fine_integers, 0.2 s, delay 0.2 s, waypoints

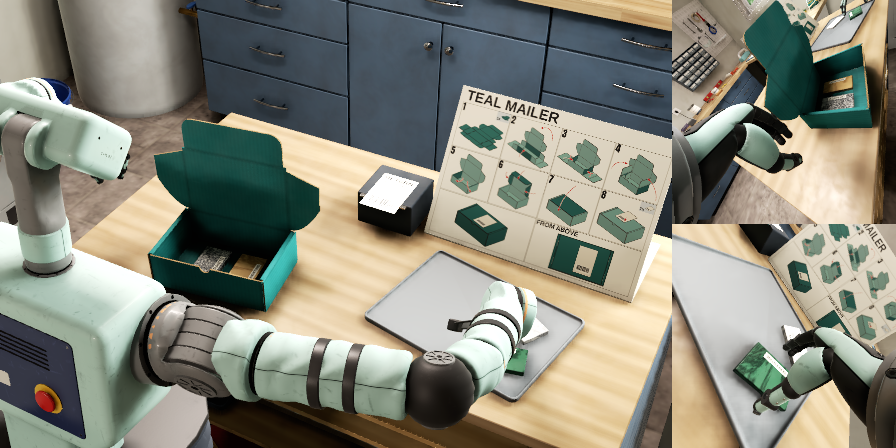R 480 -501 40, 0 0 -100, 98 21 0, 78, tips 12 -6 105, 17 85 105, 4 84 105. L 435 271 172, -5 -14 -99, -79 62 -4, 24, tips 13 -21 105, 18 -58 106, 3 -57 105. Base. Camera -608 -815 1178, 68 39 -62, 48 -88 -2
48047,-50140,3952,-19757,-24404,-44,7789,1232,-613,10455,1731,8477,10515,362,8394,10502,43475,27088,17175,13231,-27275,1530,2401,1271,-2090,10460,1798,-5770,10561,327,-5731,10502,0,0,0

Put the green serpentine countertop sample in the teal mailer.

48049,-50145,1899,-19668,-24506,-22,7727,1241,-622,10469,1724,8473,10518,366,8433,10499,43440,27084,17194,13176,-27301,1586,2404,1319,-2078,10421,1785,-5815,10553,302,-5789,10578,3,-3,0
